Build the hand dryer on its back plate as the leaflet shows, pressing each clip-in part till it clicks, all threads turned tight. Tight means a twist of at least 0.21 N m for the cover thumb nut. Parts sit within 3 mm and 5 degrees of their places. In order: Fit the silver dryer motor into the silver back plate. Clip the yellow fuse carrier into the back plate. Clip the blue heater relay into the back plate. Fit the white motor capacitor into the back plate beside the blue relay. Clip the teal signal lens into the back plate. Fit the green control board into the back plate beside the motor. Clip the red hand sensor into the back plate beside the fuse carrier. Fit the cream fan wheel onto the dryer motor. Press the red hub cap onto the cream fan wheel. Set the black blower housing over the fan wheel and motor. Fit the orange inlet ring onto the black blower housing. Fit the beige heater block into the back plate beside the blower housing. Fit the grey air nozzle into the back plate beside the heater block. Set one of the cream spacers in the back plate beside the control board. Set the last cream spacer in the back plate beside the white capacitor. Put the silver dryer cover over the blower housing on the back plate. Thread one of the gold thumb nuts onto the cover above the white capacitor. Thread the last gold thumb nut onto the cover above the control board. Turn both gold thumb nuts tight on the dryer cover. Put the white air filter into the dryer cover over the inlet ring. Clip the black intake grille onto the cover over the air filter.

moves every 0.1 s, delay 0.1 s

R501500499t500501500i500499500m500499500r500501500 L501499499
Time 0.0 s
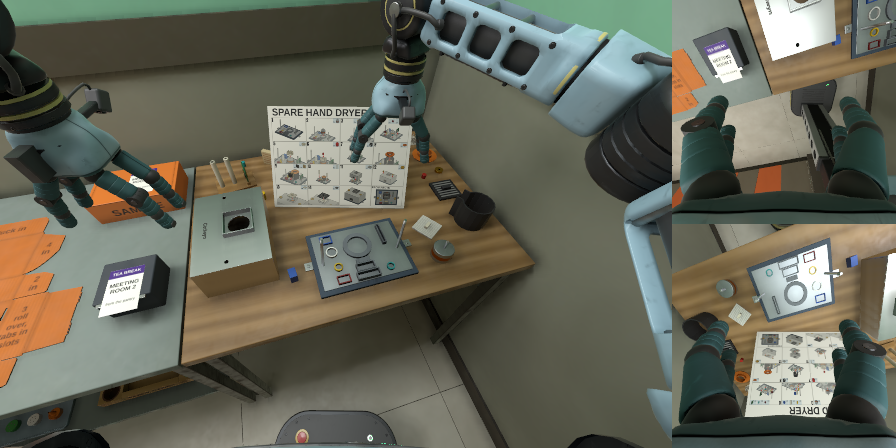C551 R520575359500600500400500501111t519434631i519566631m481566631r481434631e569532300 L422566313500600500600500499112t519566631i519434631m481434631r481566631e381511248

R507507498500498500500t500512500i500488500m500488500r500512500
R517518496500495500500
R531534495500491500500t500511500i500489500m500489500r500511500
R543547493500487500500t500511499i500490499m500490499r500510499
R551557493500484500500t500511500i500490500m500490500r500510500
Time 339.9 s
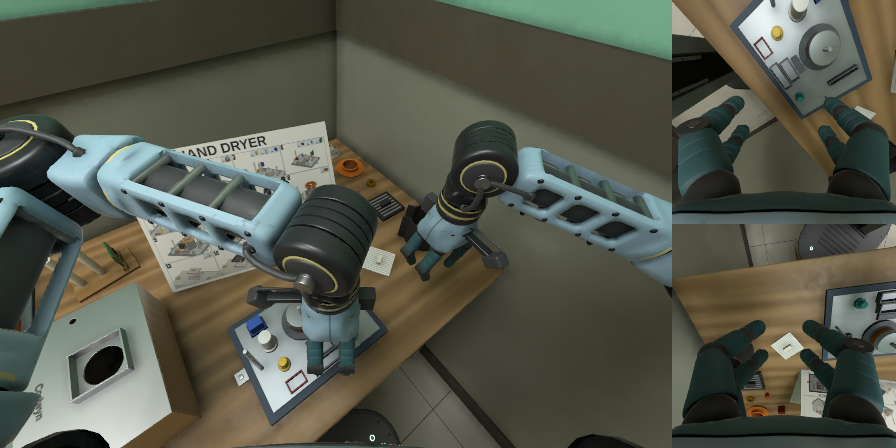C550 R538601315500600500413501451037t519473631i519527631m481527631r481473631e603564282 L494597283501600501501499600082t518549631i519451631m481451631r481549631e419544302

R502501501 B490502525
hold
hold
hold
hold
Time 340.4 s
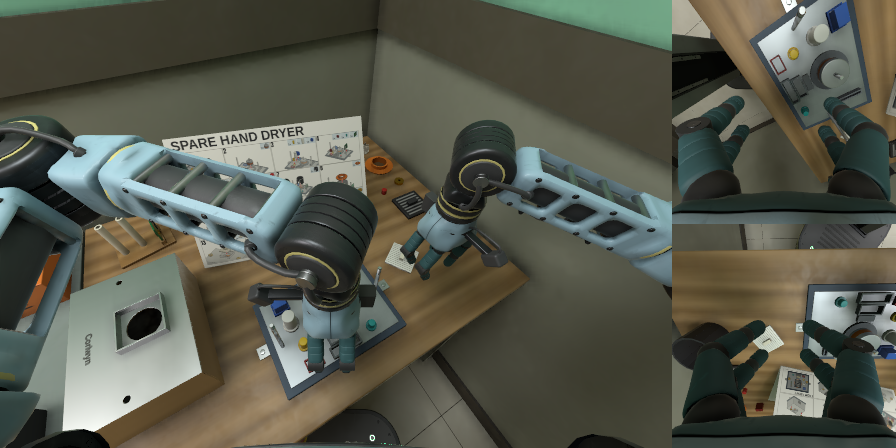C551 R537602315500600500413500451037t519473631i519527631m481527631r481473631e604564281 L494597283501600500501500600082t518549631i519451631m481451631r481549631e420544304

hold
L486498506500498500500
L474497516500496500500
L457495529500492500500
L444493536500490500500
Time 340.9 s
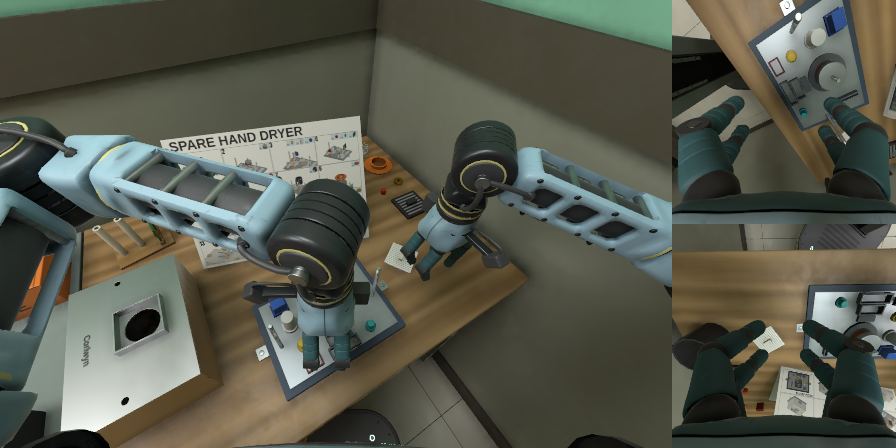C551 R537602315500600500413500451037t519473631i519527631m481527631r481473631e603564281 L489596286501600500498500600082t518549631i519451631m481451631r481549631e412544302

L436492541500489500500
L433491542500489500500
L433491543500489501500
L433491543500488501500
L433491544500488501500
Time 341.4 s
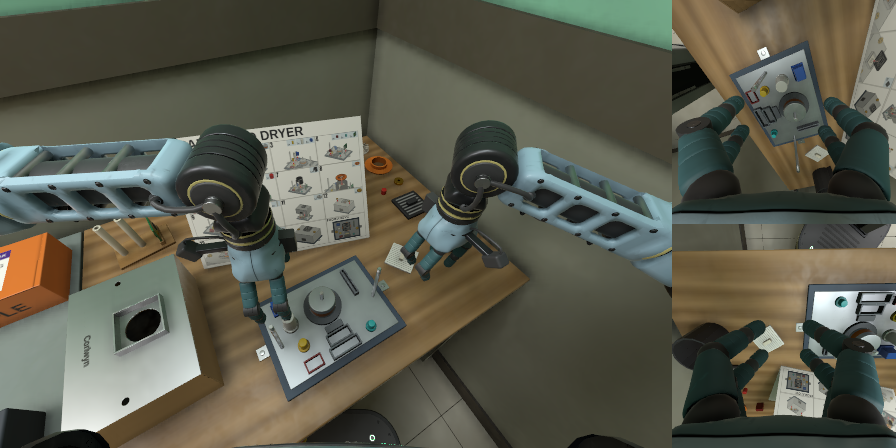C551 R538602314500600500413500451037t519473631i519527631m481527631r481473631e604564281 L465593303502600500484500599082t518549631i519451631m481451631r481549631e388546287

L433491544500488501500
L432491544501488501500
L433492544501488501500
L433492544501488501500
L433491544501488501500
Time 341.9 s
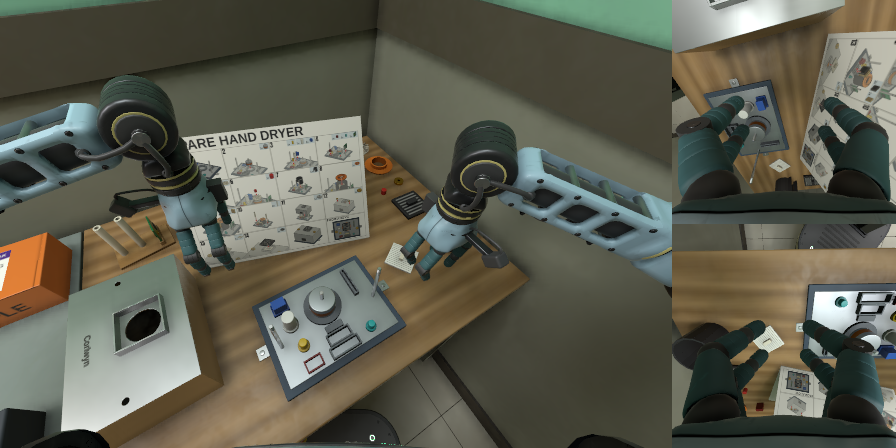C551 R538602315500600500413500451037t519473631i519527631m481527631r481473631e604564281 L439590321502600500468501595082t518549631i519451631m481451631r481549631e378547274

L433491544501488501500e495496491
L433492544501489502500
L436498542501489502500
L441507539501490502500
L447524535501491501500
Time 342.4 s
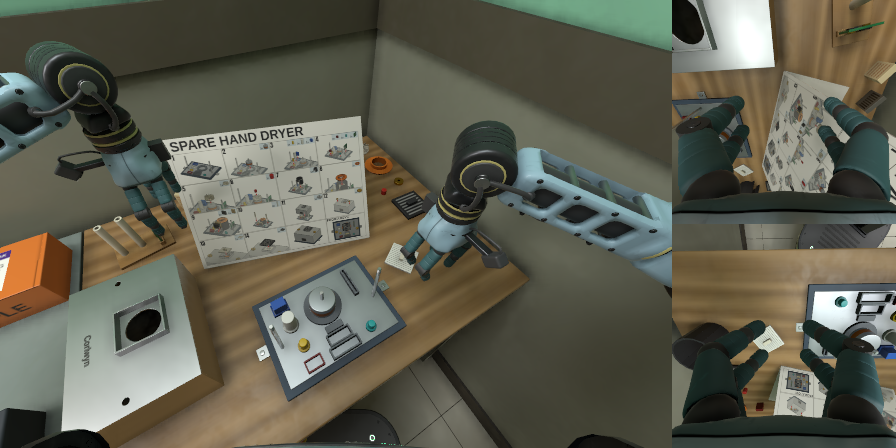C551 R538602314500600500413500451037t519473631i519527631m481527631r481473631e604564281 L413588338501600500453501589082t518549631i519451631m481451631r481549631e377547272

L451540532501491501500
L454552531501492501500
L456557530501492501500
L457557529501492502500
L461554526501493502500
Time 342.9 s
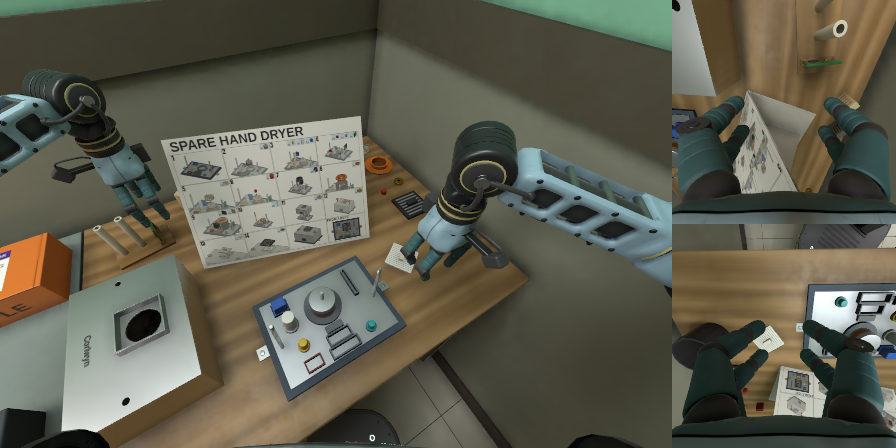C551 R538602314500600500413500451037t519473631i519527631m481527631r481473631e604564281 L394605351502600499443501582082t518549631i519451631m481451631r481549631e380552277

L467544521501494502500
L476533516501496501500
L486520509501497501500
hold
L498503501
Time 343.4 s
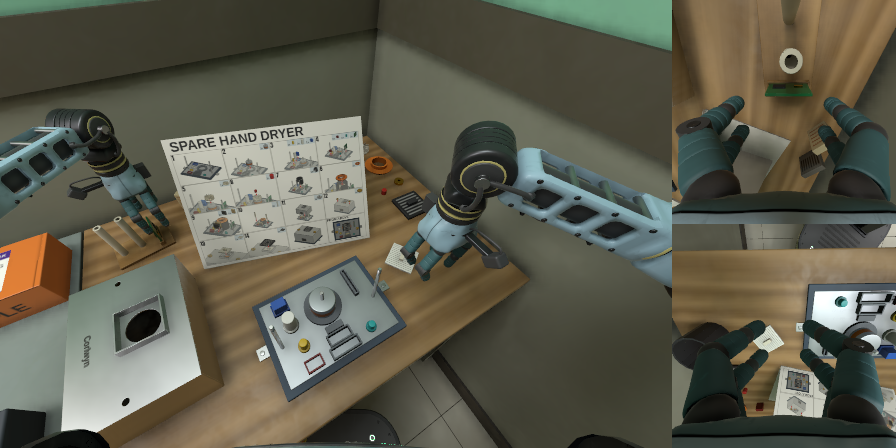C551 R538602314500600500413500451037t519473631i519527631m481527631r481473631e604564281 L383620359501600499438501578082t518549631i519451631m481451631r481549631e385556282

hold
hold
hold
L502508500
L503516500501500500500
L503521500
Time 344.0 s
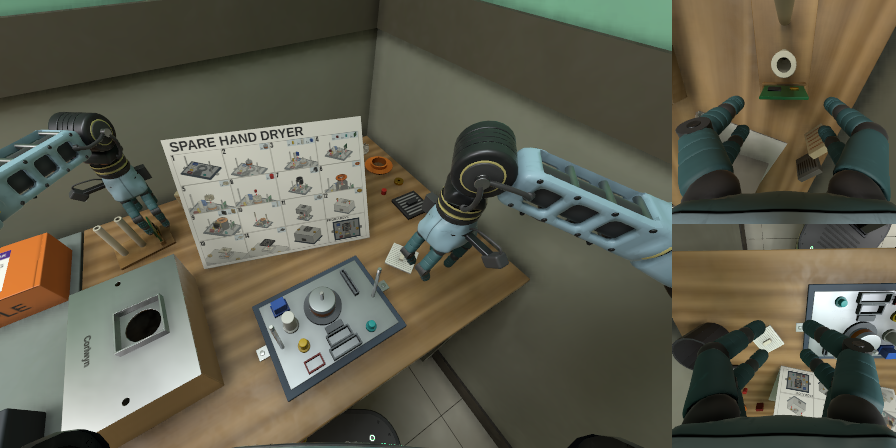C551 R538602314500600500413500451037t519473631i519527631m481527631r481473631e604564281 L382621359500600500438500578082t518549631i519451631m481451631r481549631e385557283

L502520500
L502513499
hold
hold
hold
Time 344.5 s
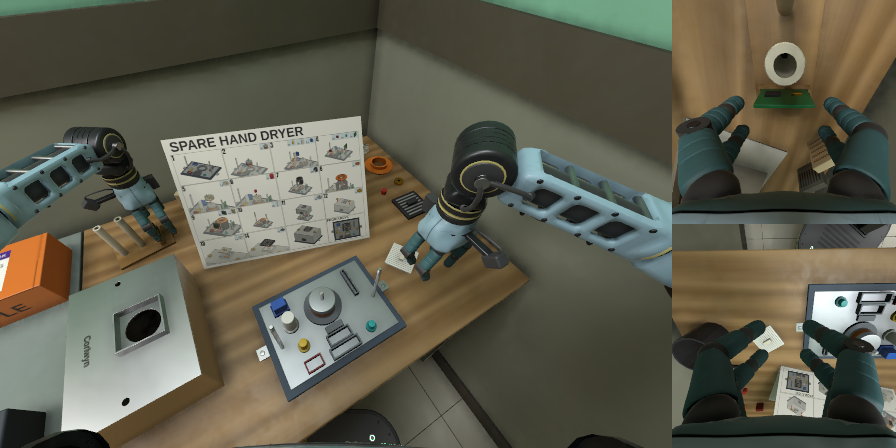C551 R538602314500600500413500451037t519473631i519527631m481527631r481473631e604564281 L383628359500600500438500578082t518549631i519451631m481451631r481549631e386559283

hold
hold
hold
L501498500
L502498499
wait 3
Lt501494500i500507500m500505500r500494500
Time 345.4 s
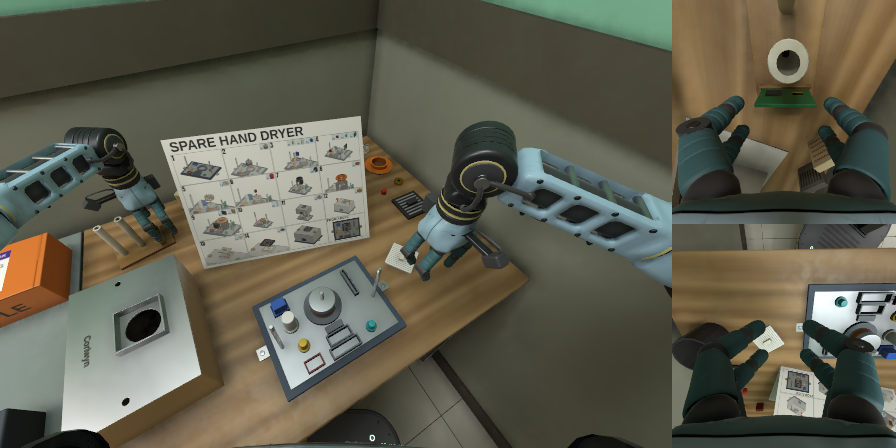C551 R538602314500600500413500451037t519473631i519527631m481527631r481473631e604564281 L383627359500600501438500578082t518549631i519451631m481451631r481549631e386559283

Lt501488500i500513500m500511500r500488500
Lt500488500i500513500m500511500r500488500
Lt500488500i500512500m500511500r500488500
Lt500488500i500512500m500512500r500488500
Lt500501500i500500501m500512500r500488500
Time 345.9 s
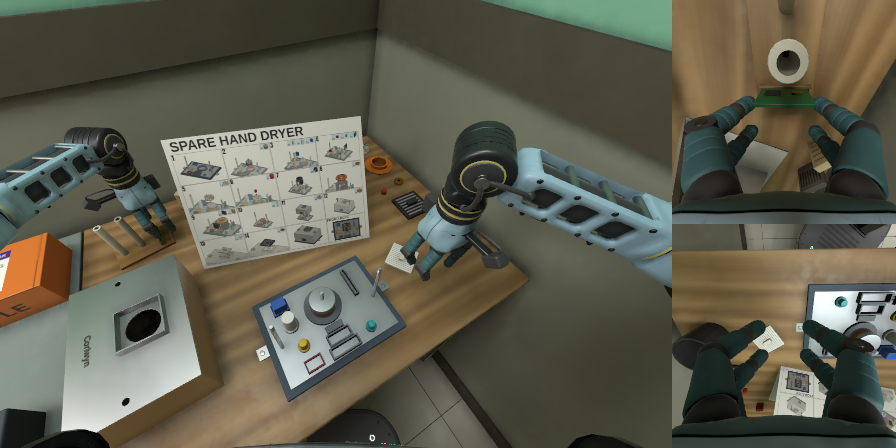C551 R538602314500600500413500451037t519473631i519527631m481527631r481473631e604564281 L383627359500600501438500578056t519536631i519463631m481464631r481534631e386559283

Lt500502500m500512500r500488500
Lm500513500r500488500
Lt500493500i500507499m500505499r500496499
Lt500487498i500517497m500510496r500490496
Lt500483497i500524495m500514494r500486494
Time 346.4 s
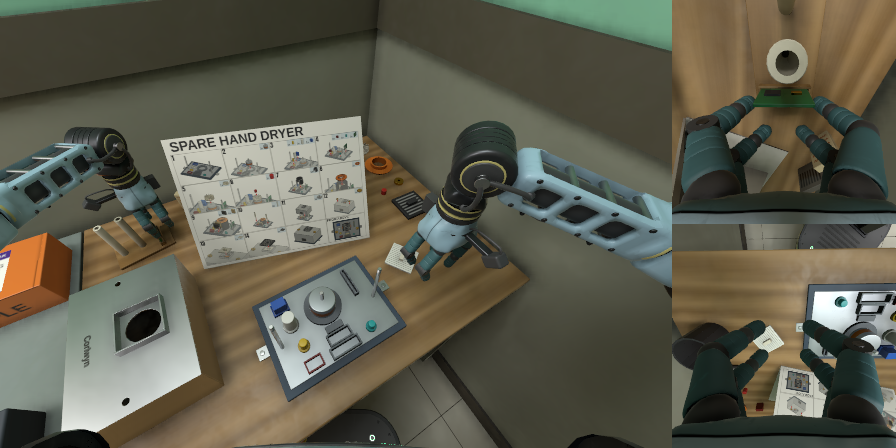C551 R538602314500600500413500451037t519473631i519527631m481527631r481473631e604564281 L383627359500600501438500578055t519535631i519464631m481479630r481521630e386559283

hold
Lt500484497i500525495m500510497r500491497
Lt500483496i500524494m500506498r500494498
Lt500490498i500512497m500506499r500494499
Lt500502503i500496504m500489506r500511506
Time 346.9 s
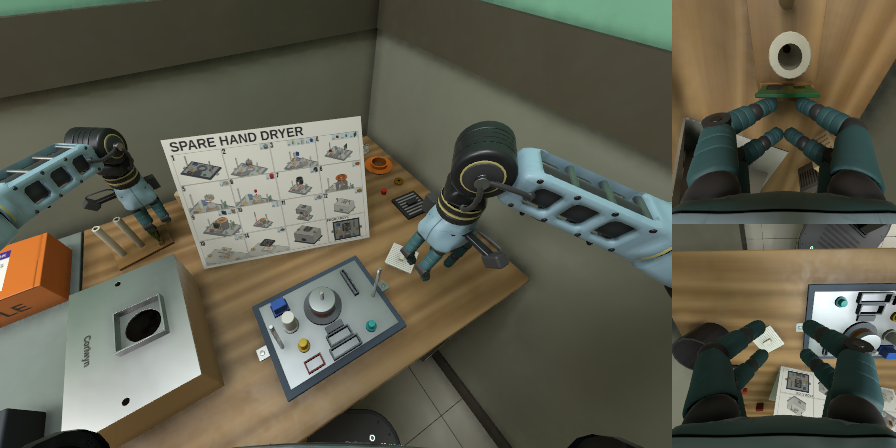C551 R538602314500600500413500451037t519473631i519527631m481527631r481473631e604564281 L383627359500600501438500578012t519516627i519488626m481493626r481507625e386559283

Lt500506503i500492504m500490505r500510505
Lt500504503i500492504m500489504r500511504
Lt500500501r500506502
Li500499501
hold
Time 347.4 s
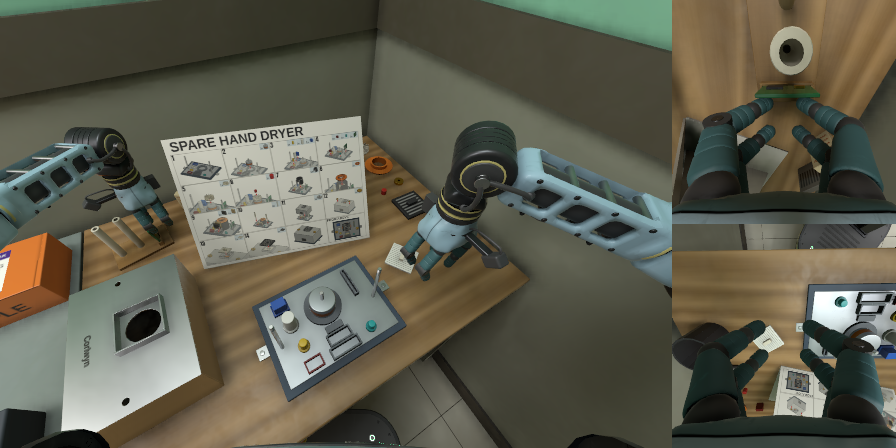C551 R538602314500600500413500451037t519473631i519527631m481527631r481473631e604564281 L383627359500600501438500578023t519520631i519481631m481482631r481518631e386559283

Lt500512500i500487500m500486500r500514500
Lt500524500i500475500m500475500r500525500
Lt500526500i500473500m500473500r500527500
hold
hold
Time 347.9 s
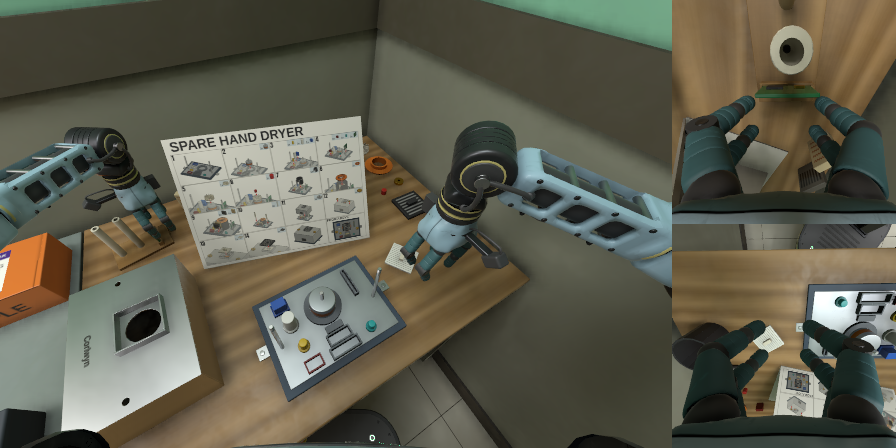C551 R538602314500600500413500451037t519473631i519527631m481527631r481473631e604564281 L383627359500600501438500578073t519545631i519456632m481456631r481544632e386559283

Lm500496500
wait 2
L501494499
L501485499
L501477499
L500474498
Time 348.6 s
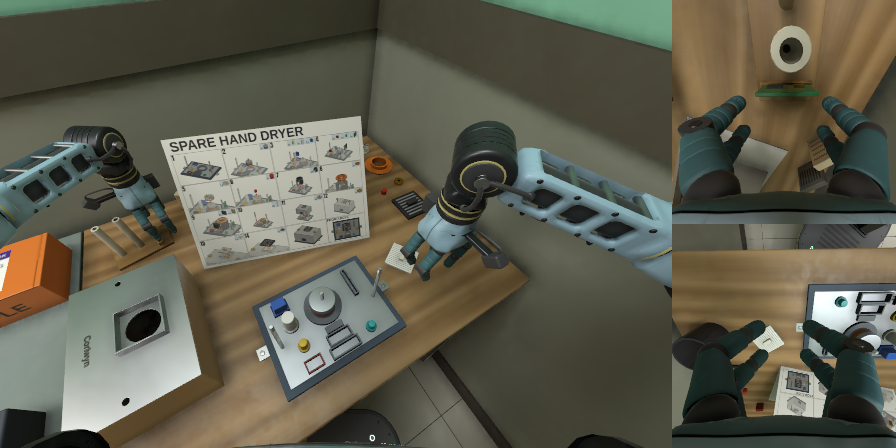C551 R538602314500600500413500451037t519473631i519527631m481527631r481473631e604564281 L383625359500600501438500578079t519547631i519452631m481452631r481547631e385558283

L501478498
L501485499
L501493499
hold
hold
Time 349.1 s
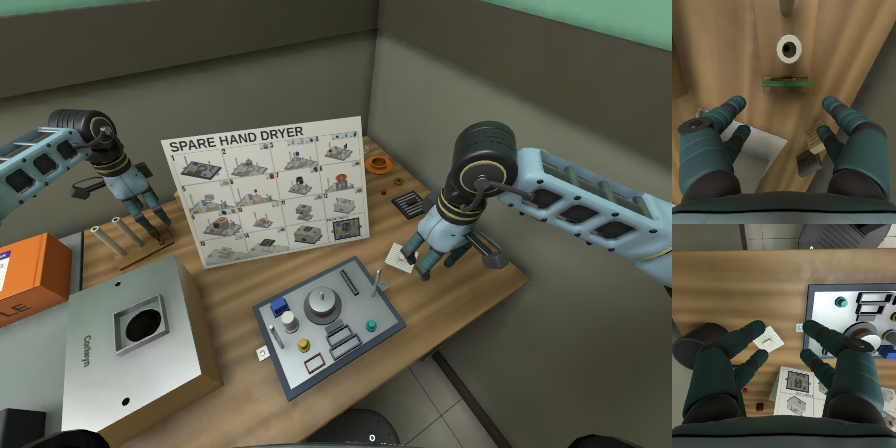C551 R538602314500600500413500451037t519473631i519527631m481527631r481473631e604564281 L383619359500600501438500578079t519547631i519452631m481452631r481548631e385556282

L496508497503499496500
L492516495506498492500
L490522494507498491500
L492522495506499493500
L496516497
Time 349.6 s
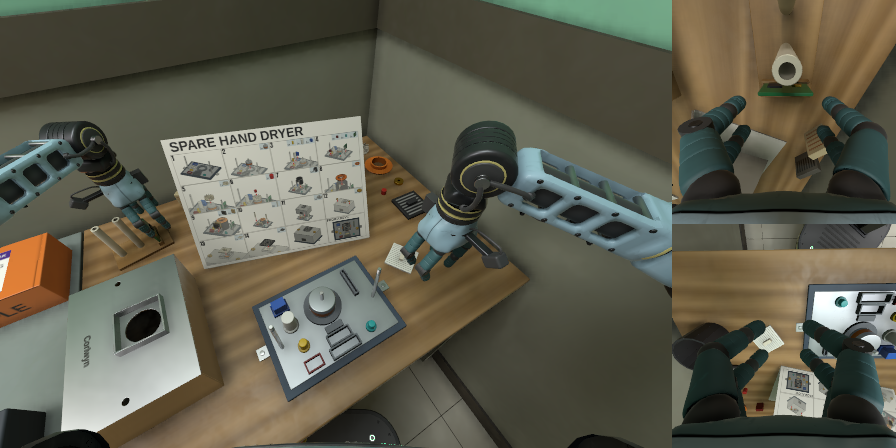C551 R538602314500600500413500451037t519473631i519527631m481527631r481473631e604564281 L381625358508599506436500577079t519547631i519452631m481452631r481548631e382559279

hold
hold
hold
hold
L500499498t500495500i500504500m500505500r500496500
hold
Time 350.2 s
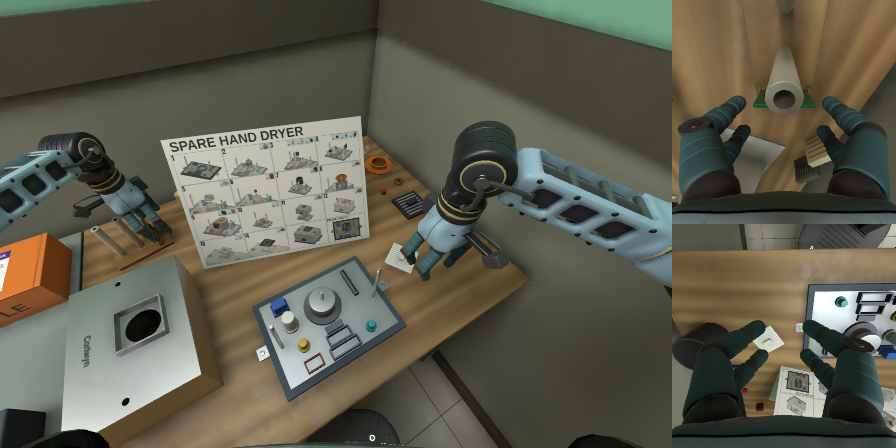C551 R538602314500600500413500451037t519473631i519527631m481527631r481473631e604564281 L381627358510599508436500577079t519547631i519452631m481452631r481547631e382560278

Li500505500r500496500
Lt500489499i500517499m500517499r500483499
Lt500499500i500502500m500502500r500498500
Lt500502500m500498500
Li500494500
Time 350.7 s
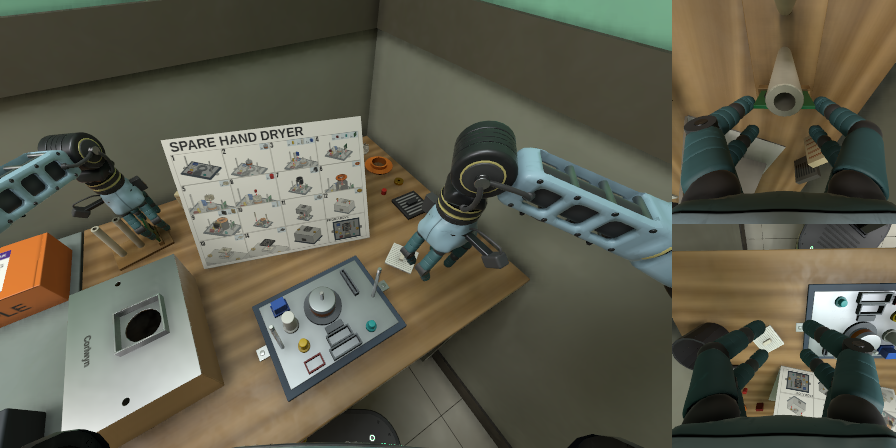C551 R538602314500600500413500451037t519473631i519527631m481527631r481473631e604564281 L380627358510599508436500577061t519539631i519462631m481463631r481538631e382560278

Lm500496500
hold
hold
Lt500494500i500506500m500506500r500494500
Lt500488500i500512500m500512500r500488500
Lt500488500i500512500m500512500
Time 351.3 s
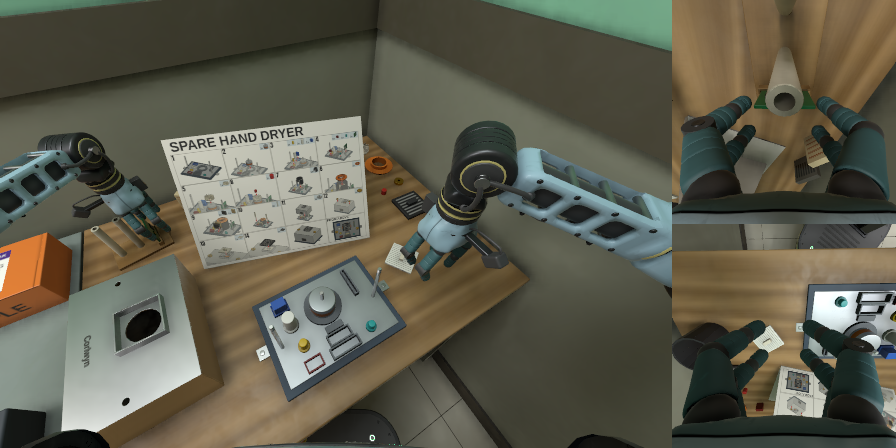C551 R538602314500600500413500451037t519473631i519527631m481527631r481473631e604564281 L380627358510599508436500577059t519537631i519462631m481462631r481538631e382560278

Lt500488500i500507500m500512500r500488500
Lt500501500i500499500m500512500r500488500
Lt500499500i500501500r500491500
Lt500495499i500510499m500505498r500495498
Lt500488498i500518497m500510496r500490496
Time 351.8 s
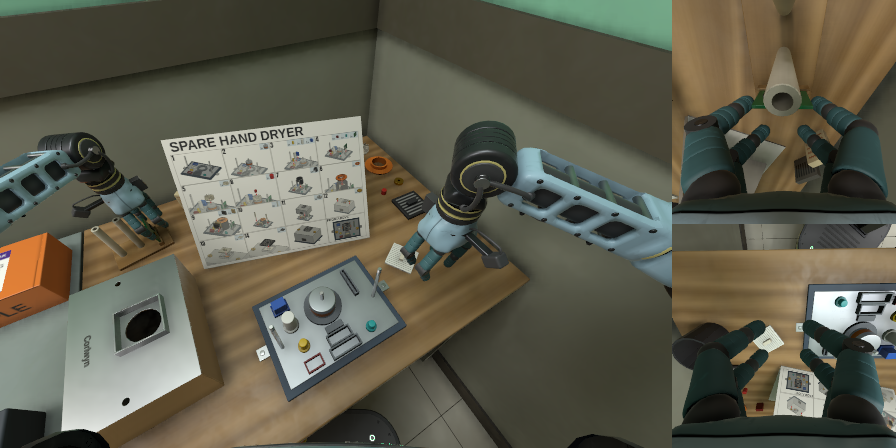C551 R538602314500600500413500451037t519473631i519527631m481527631r481473631e604564281 L381627358510599508436500577057t519535631i519462632m481477631r481523631e382560278

Lt500485496i500524495m500514494r500486494
Lt500486497m500512496r500488496
Lt500484497i500525495m500509497r500491497
Lm500504499r500496499
hold
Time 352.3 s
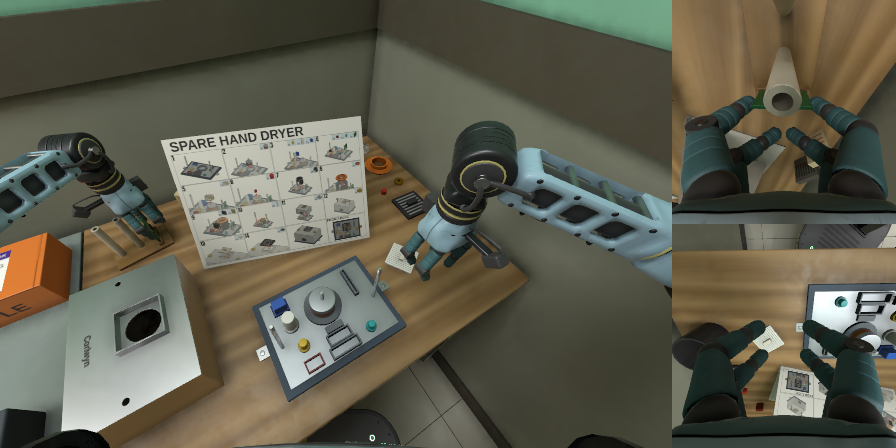C551 R538602314500600500413500451037t519473631i519527631m481527631r481473631e604564281 L381627358510599508436500577054t519533631i519463631m481491626r481509626e382560278

hold
L502484498
L504467498500503500500
L514449495500511500500
L525438491499520500500
L536432488499528501500
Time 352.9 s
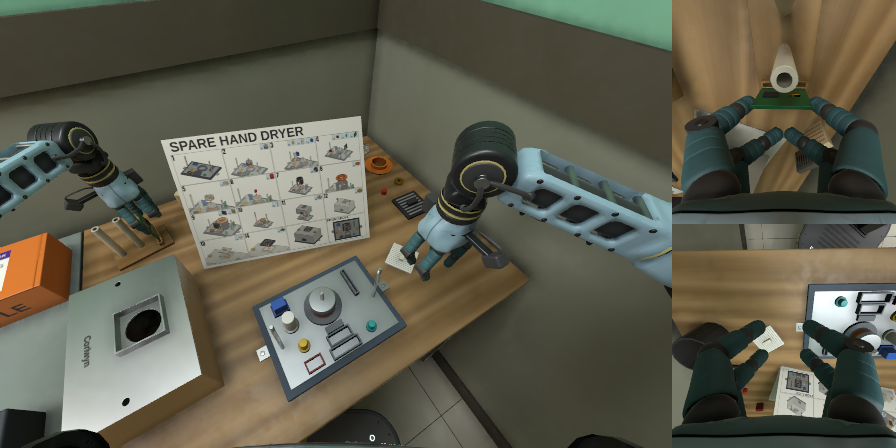C551 R538602314500600500413500451037t519473631i519527631m481527631r481473631e604564281 L383617358510599508441500581054t519533631i519463631m481492626r481508626e380556276

L543430486499533501500
L546431484499536501500
L548433484499538501500
L550438483499540501500
L552447482499542501500
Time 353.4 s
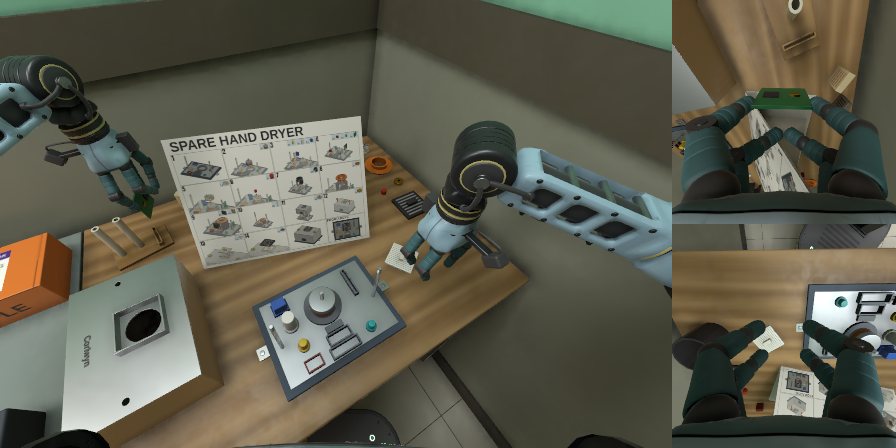C551 R538602314500600500413500451037t519473631i519527631m481527631r481473631e604564281 L399590352510599502482500598054t519533631i519463631m481492626r481508626e380548277

L556467481499544501500e510487512
L559488480500546501500
L563509479500550501500
L567522477500554501500
L570529476500556501500
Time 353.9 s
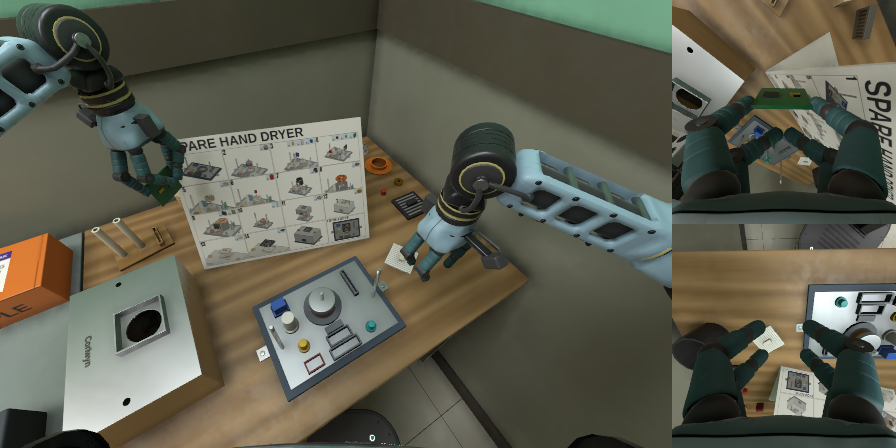C551 R538602314500600500413500451037t519473631i519527631m481527631r481473631e604564281 L421582345507600497542500591054t519533631i519463631m481492626r481508626e383547281

L572532476501557501500
L572532475501557500500
L573533475502557500500
L572533474502557500500
L572533475502557499500e535510527
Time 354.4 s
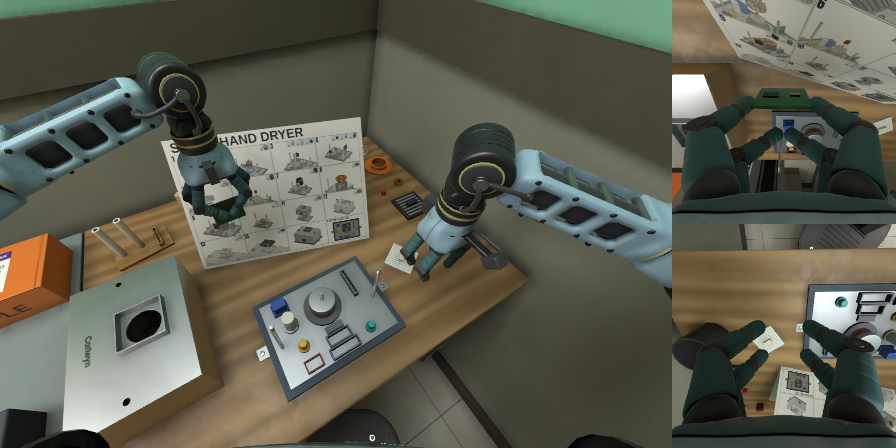C551 R538602314500600500413500451037t519473631i519527631m481527631r481473631e604564281 L449595336501600495594501535054t519533631i519463631m481492626r481508626e392551290

L572532475502558499500
L572532475501558498500
L571532475502557498500
L571533474501557498500
L568532475502555498500
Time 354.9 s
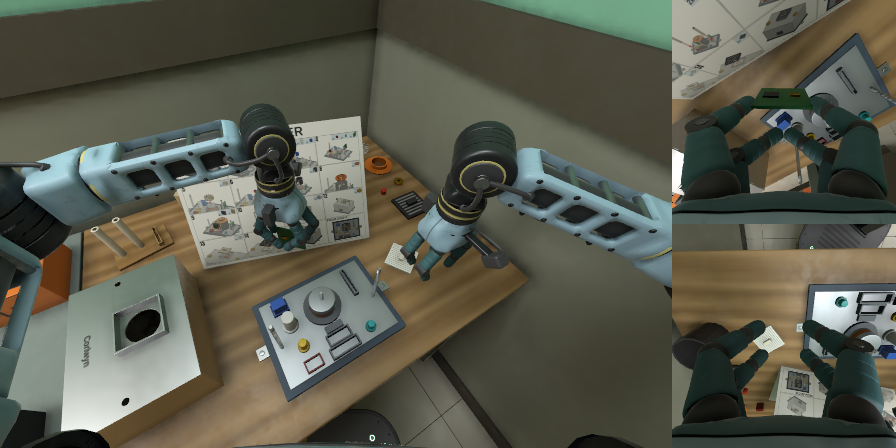C551 R537602314500600500413500451037t519473631i519527631m481527631r481473631e604564281 L476607327498600498591500459054t519533631i519463631m481492626r481508626e409555300

L563531477501551498500
L550529482501540498500
L535526487501528498500
L520519492501516498500
L509510495
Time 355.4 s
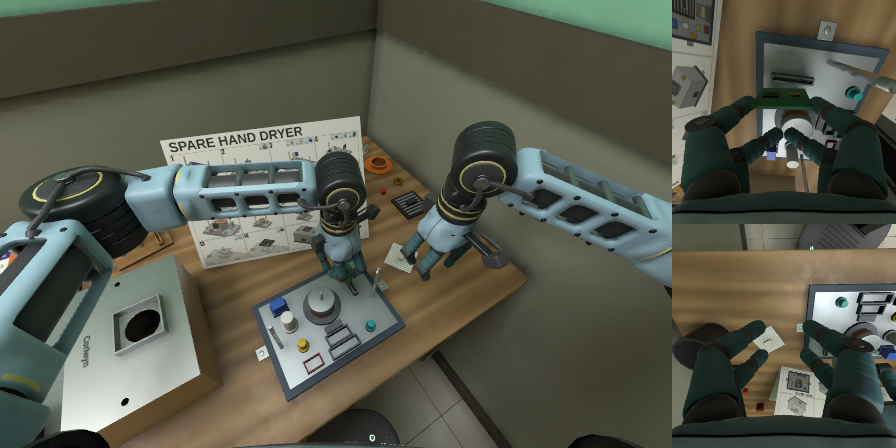C551 R537602314500600500413500451037t519473631i519527631m481527631r481473631e603564281 L497619320499600500553500416054t519533631i519463631m481492626r481508626e423560304

hold
L500501498500501499500
hold
hold
hold
hold
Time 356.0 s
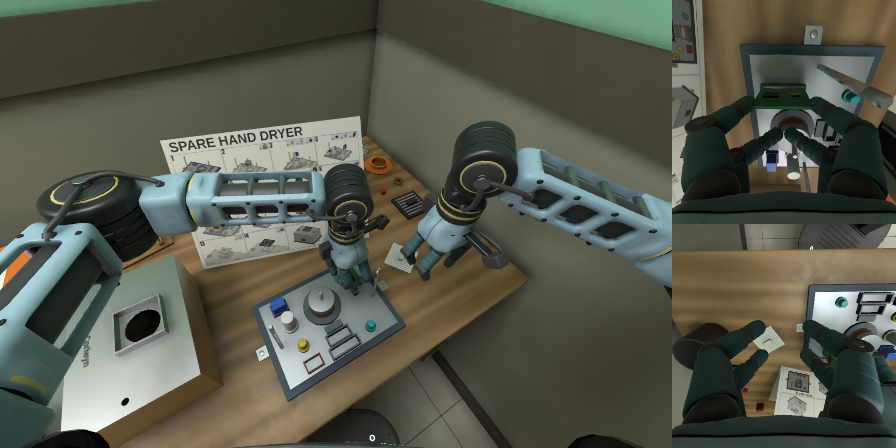C551 R537602314500600500413500451037t519473631i519527631m481527631r481473631e604564281 L499621319500600500550500413054t519533631i519463631m481492626r481508626e424561304

hold
L498500499
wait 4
L499500498499500502500
L500501498499500503500
L499502498
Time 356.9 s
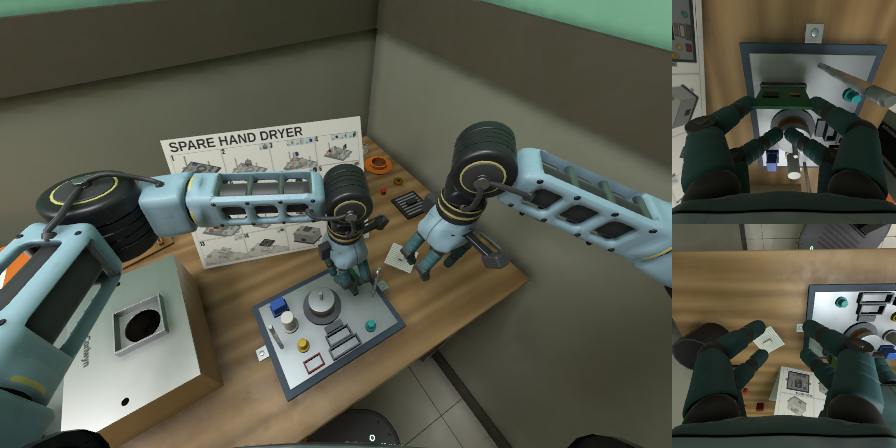C551 R537602314500600500413500451037t519473631i519527631m481527631r481473631e604564281 L499621319499600499550500413054t519533631i519463631m481492626r481508626e425561304

L499503499
L498505499
L499505499
L499504499
hold
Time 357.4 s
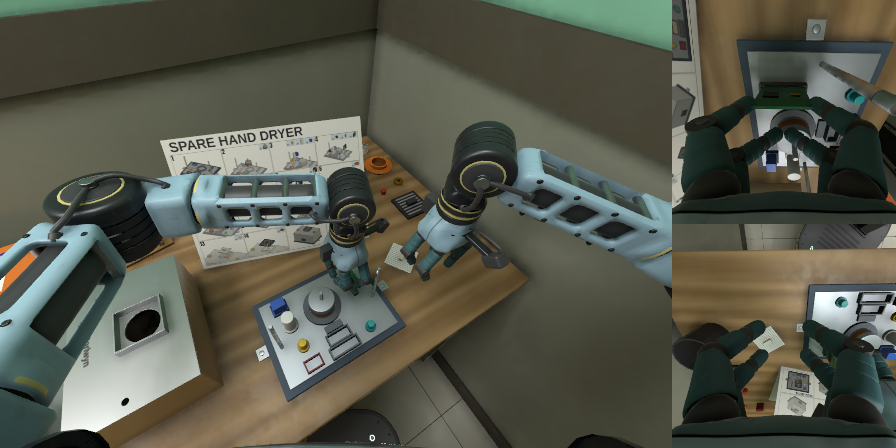C551 R537602314500600500413500451037t519473631i519527631m481527631r481473631e604564281 L499623319497600499550500413054t519533631i519463631m481492626r481508626e425561304

hold
hold
L499504499t500486498i500523495m500498501r500502501
L499508499t500489499i500519497m500494502r500506502
L499508499t500491499i500516497m500492503r500508503
Lt500492499i500514498m500492503r500508503
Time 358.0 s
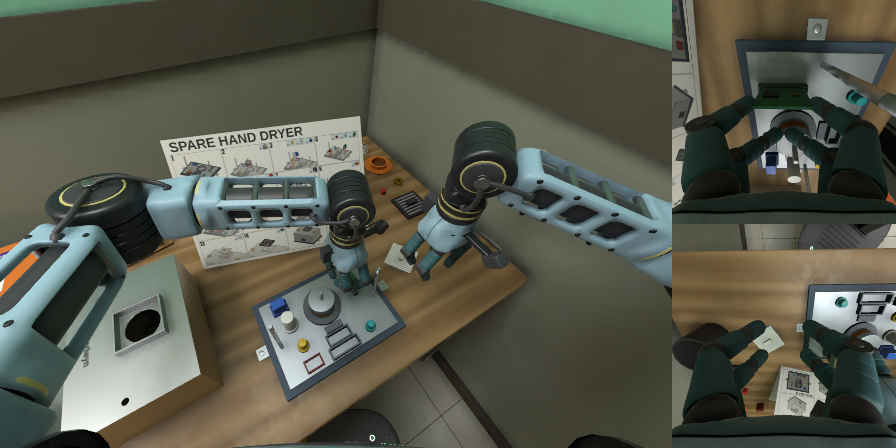C551 R537602314500600500413500451037t519473631i519527631m481527631r481473631e604564281 L498625319497600499550500413054t519534631i519463631m481489627r481511627e425562304

Li500512498m500493502r500507502
Lt500493499
Lt500493500i500511499m500496501r500504501
Lt500494500i500510499m500497501
Lt500497500i500505500m500499500r500501500
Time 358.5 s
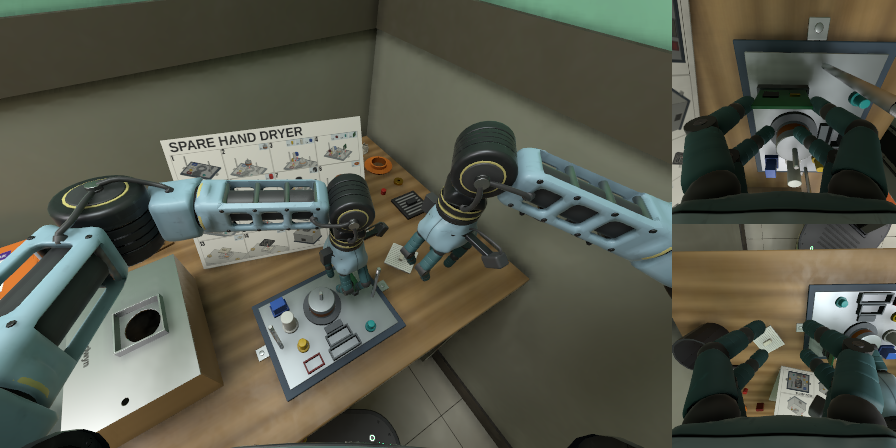C551 R537602314500600500413500451037t519473631i519527631m481527631r481473631e604564281 L498625319497600499550500413055t519534631i519462631m481481629r481519629e425563304

Lt500500499i500499500m500502500r500498500
Lt500502500i500498500m500500499r500501500
Lt500504500i500496500m500497500r500503500
Lt500506500i500494500m500487501r500513501
Lt500504500i500496500m500484502r500516501
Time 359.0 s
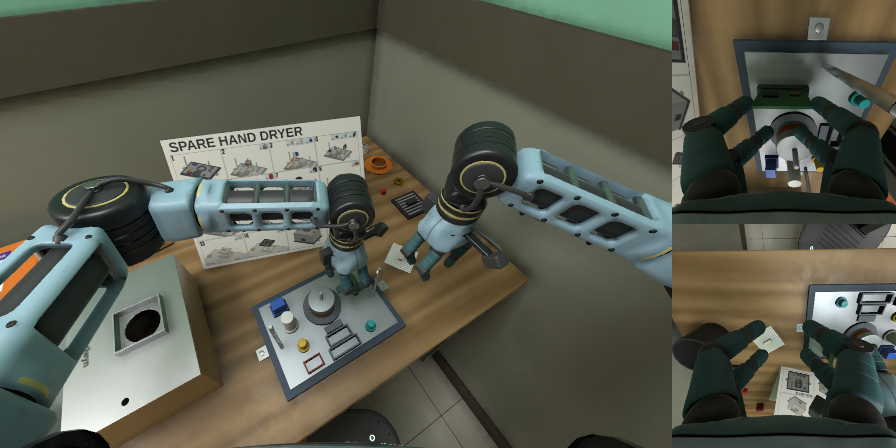C551 R537602314500600500413500451037t519473631i519527631m481527631r481473631e604564281 L498625319497600499550500413061t519537631i519459631m481479629r481521630e425563304

Lt500499500i500501500
Lt500498500i500505500m500492501r500509501
Li500506500m500496500
Li500504500m500497500
hold
